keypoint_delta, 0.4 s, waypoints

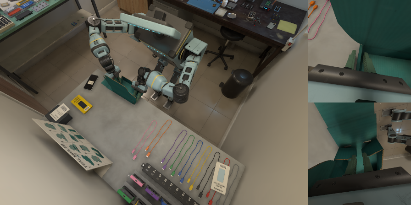R -284 970 653, 21 97 -15, 57 1 82, 19. L -143 983 512, -35 68 -65, -82 11 56, 23. Base. Camera 1883, -1 90 44, 100 1 0

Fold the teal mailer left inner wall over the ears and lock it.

R500506500496500497501500505 L499520500507501494499500499 B500500500
